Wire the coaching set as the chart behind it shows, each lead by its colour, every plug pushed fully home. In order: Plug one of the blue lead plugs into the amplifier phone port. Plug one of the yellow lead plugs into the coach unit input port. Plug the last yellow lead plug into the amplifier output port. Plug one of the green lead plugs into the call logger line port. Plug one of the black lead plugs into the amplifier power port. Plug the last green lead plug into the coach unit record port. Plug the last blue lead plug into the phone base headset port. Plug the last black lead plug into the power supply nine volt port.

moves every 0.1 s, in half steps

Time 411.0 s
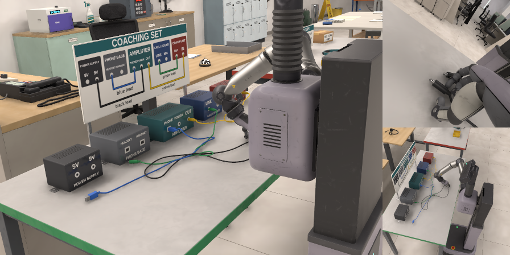C520 R548638589517597519574500432012t514522590i514557591m505537562r492534555e579553580

hold
hold
Rt500499501i500501501
R500502500
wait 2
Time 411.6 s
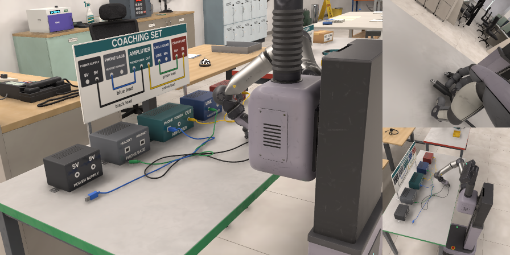C520 R549638590517597519575500434012t514522590i514557591m505537562r492534555e579553580

Rt501503501i500497501
R500504500t500504500i500495500
hold
Rt500503500i500495500
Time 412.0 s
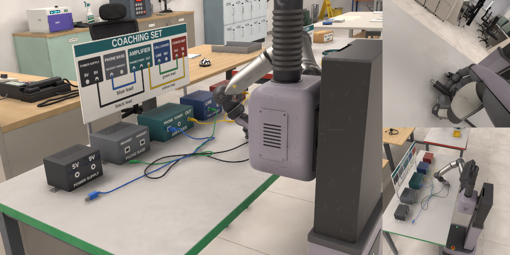C520 R549638590517597519575500434007t514525590i515553591m505537562r492534555e579554580

Ri500495500
R501504499
Rt500503500i501495500
Ri500497500
